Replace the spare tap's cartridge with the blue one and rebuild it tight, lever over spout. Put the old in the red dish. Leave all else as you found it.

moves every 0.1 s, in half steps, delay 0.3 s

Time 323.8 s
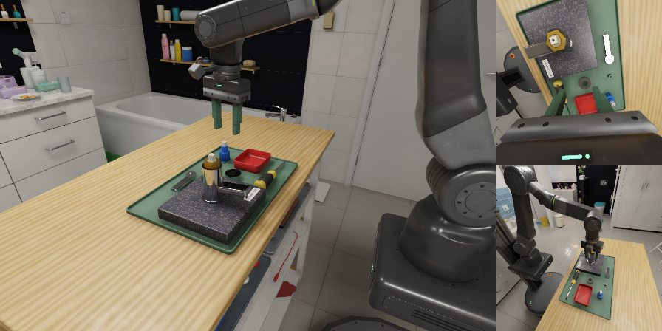C528 R487560411500600501423499564048e561464370

R494512468499514502500
R498510489
hold
R503500499500500500500
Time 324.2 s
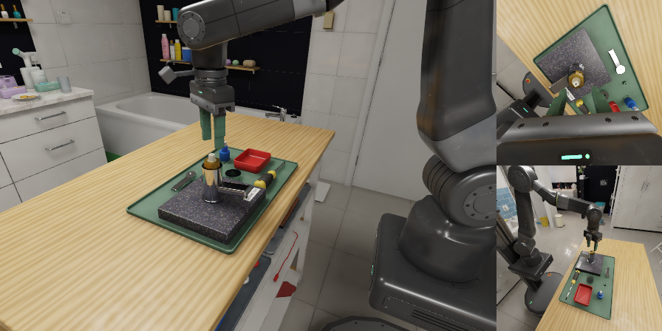C528 R481561391500600501445500583048e560463363

hold
hold
R502508501
R502520501
R503534499
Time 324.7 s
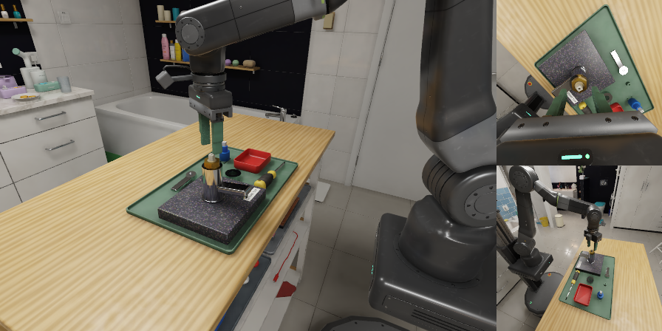C528 R480562390500600500446500584048e560463363

R503540499
R502534501
R502520501
R503508499
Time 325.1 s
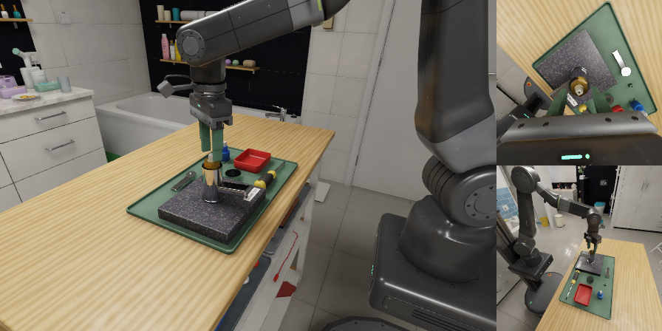C528 R481568390500600500446500584048e558464363

hold
hold
R502498501500500500460
R502498501500500500460
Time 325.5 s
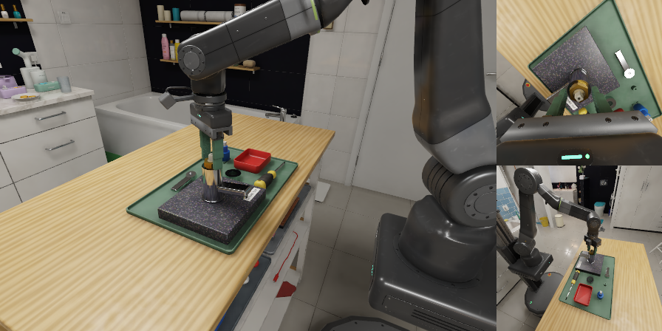C528 R480572390500600500446500584048e556465363

R503498499500500500460
hold
R503498499500500500461
hold
hold
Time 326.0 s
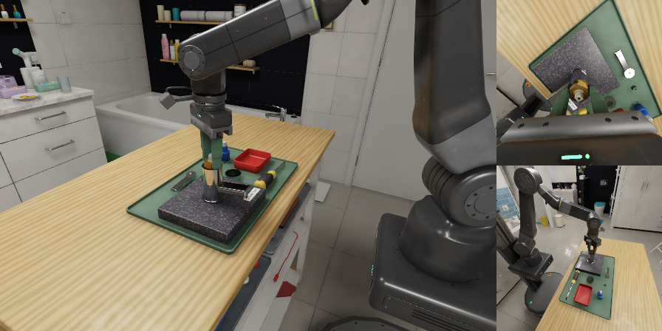C528 R481572390500600500446500584034e556465363

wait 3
R502498501500454500500
R502498501500408500500
R502498501500390500500
R503498499500390500500
R503498499500390500500
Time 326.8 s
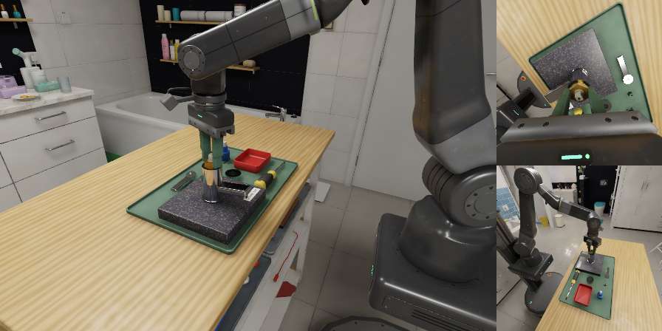C528 R481572390500600500428500569033e556465363

R503498499500390500500
R503498499500388500500
R503498499500388500500
R503498499500390500500
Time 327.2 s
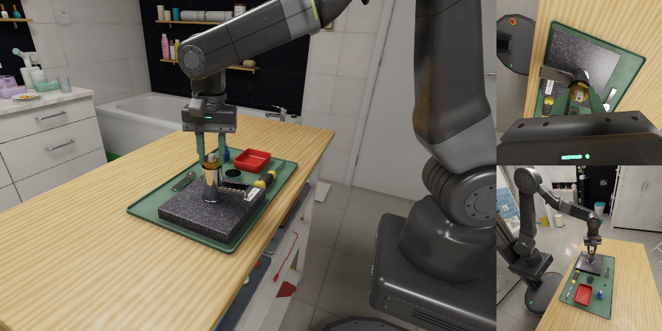C528 R480572390500600500400500494033e556465363

R503498499500390500500
R503498499500388500500
R502498501500388500500
R502498501500390500500
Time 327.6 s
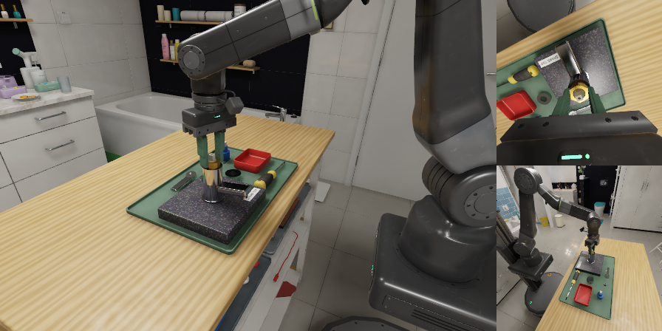C528 R480572390500600500437500423033e556465363

R503498499500390500500
R503498499500390500500
R503498499500390500500
R503498499500388500500
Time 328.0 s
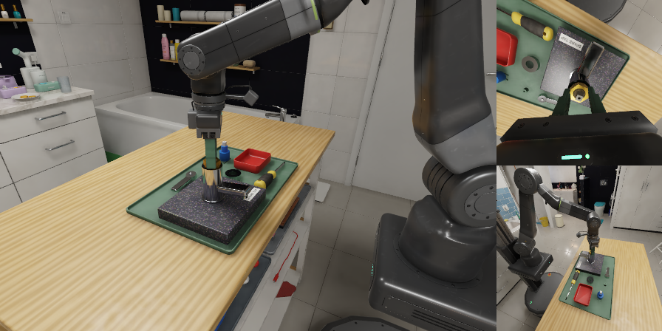C528 R480572390500600500525500403033e556465363

R502498501500388500500
R502498501500390500500
R502498501500390500500
R502498501500388500500
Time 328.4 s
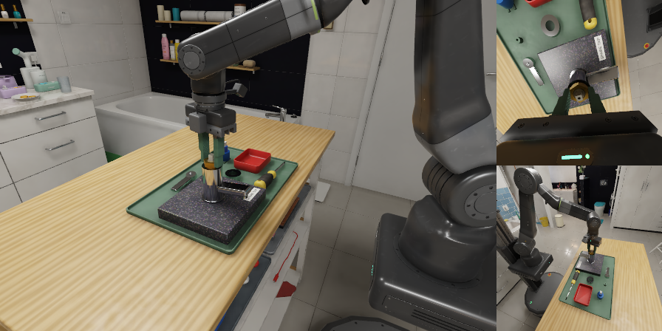C528 R480572390500600500588500453033e556465363

R502498501500388500500
R502498501500390500500
R502498501500390500500
R502498501500390500500
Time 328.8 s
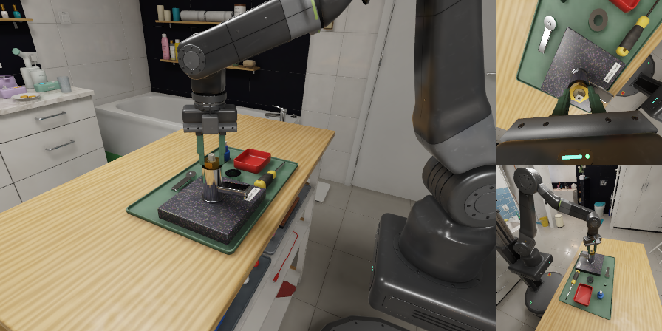C528 R481572390500600500597500523033e556465363

R502498501500396500514
R502498501500434500500
hold
hold
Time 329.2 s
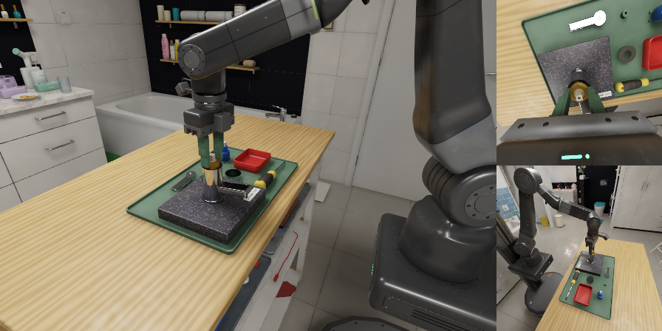C528 R481571390500600500550500587033e556465363

R503500499500500500500
hold
hold
R503498499
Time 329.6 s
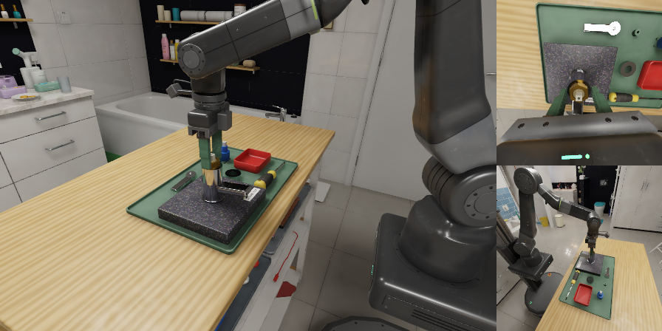C528 R480571390500600500532500595047e556465363

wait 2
R503498499500548500500
R503498499500598500500
R502498501500616500500
R502498501500616500500
R503500499500616500500
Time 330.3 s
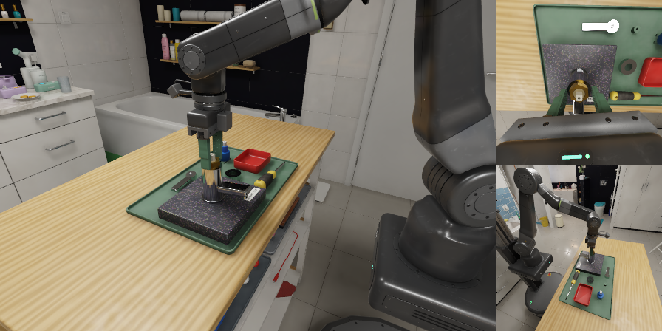C528 R481572390500600500554500584047e556465363

R503500499500616500500
R503498499500616500500
R502498501500618500500
R503498499500618500500
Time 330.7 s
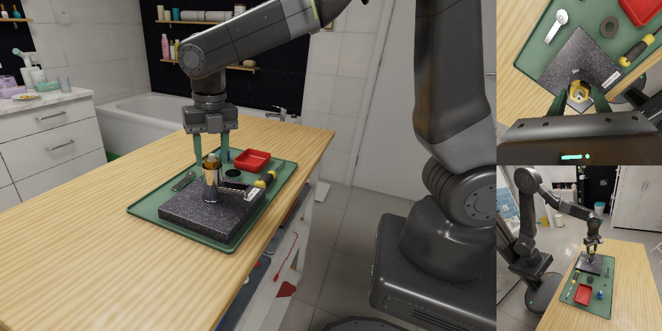C528 R481572390500600500597500524047e556465363

R503498499500616500500
R503498499500616500500
R502498501500616500500
R502498501500616500500
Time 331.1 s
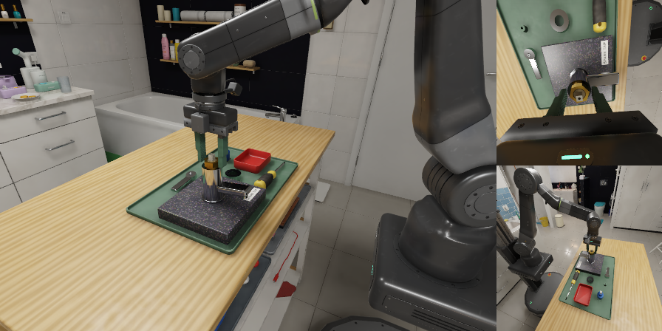C528 R481572390500600500581500441047e556465363

R503498499500616500500
R503500499500616500500
R501500498500618500500
R501498498500618500500
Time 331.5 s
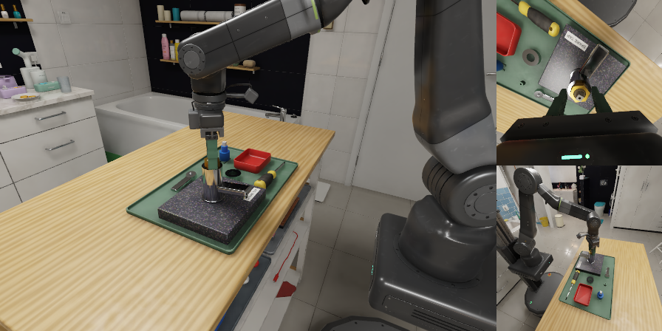C528 R481571390500600500507500400047e556465363

R503498499500616500500
R503498499500616500500
R502498501499616502500
R502498501499616502500
